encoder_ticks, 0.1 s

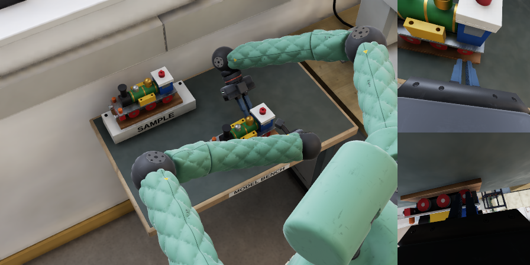R joints 82 50 -110 77 -60 103 35, 707 -435 51, -75 14 -65, -19 -98 0, 10. L joints 77 -15 -112 95 32 -87 -68, 564 -409 53, 70 -12 -71, -18 -98 0, 10. Torso joints 801. Base. Camera -73 438 1552, 45 -37 -81, -67 -74 -4
2979,2614,794,2921,1360,3223,2443,10,2929,1880,774,3125,2409,1054,1270,10,801,0,0,2048

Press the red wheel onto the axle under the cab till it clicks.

2998,2613,801,2893,1363,3259,2427,47,2940,1867,795,3153,2426,1015,1275,50,801,0,0,2048
